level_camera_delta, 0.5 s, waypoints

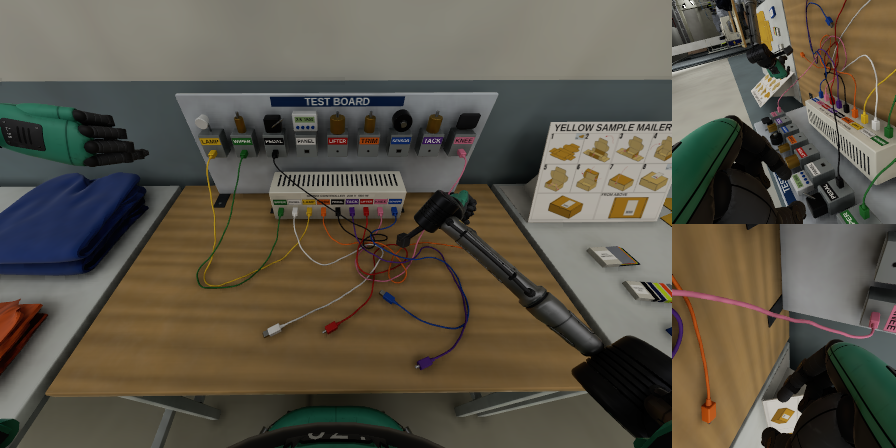R 335 445 412, 80 59 -7, 2 9 100, 15, tips 15 26 124, 15 68 126, 6 44 74, -10 40 66, -22 39 60. L -358 217 382, 27 49 83, -94 -6 34, 12, tips 16 -28 124, 15 -65 126, 6 -43 74, -10 -40 66, -21 -39 59. Base. Head 0 43. Camera 566, 0 73 69, 100 0 0

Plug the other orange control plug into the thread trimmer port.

R561543493501531499501t500500500i500500500m500500500r500500500l500500500 L500500500500500500501t500501500i501500500m500500500r500499499l499500500 B500500500
